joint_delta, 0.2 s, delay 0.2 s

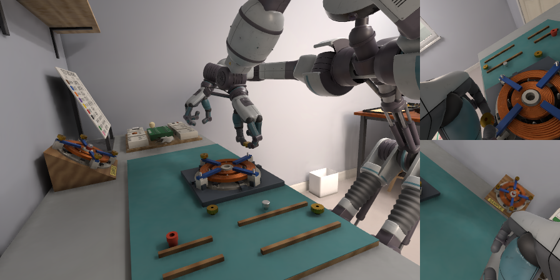R joints 150 84 -116 124 73 -59 37, 640 -388 121, 0 1 -100, 99 16 0, 17, tips 24 32 133, 26 85 135, 9 55 92. L joints 164 -4 -134 107 127 -81 173, 582 -31 91, 0 1 -100, 11 -99 -1, 10, tips 24 -36 133, 26 -76 135, 9 -56 78. Torso joints 362. Base. Camera 923 626 313, -30 -92 -25, -94 33 -9

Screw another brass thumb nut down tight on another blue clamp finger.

R499501500500500501499501t499500500i500500500m500500499 L503495498497510506496490t501493497i501507497m500500500 B500500500
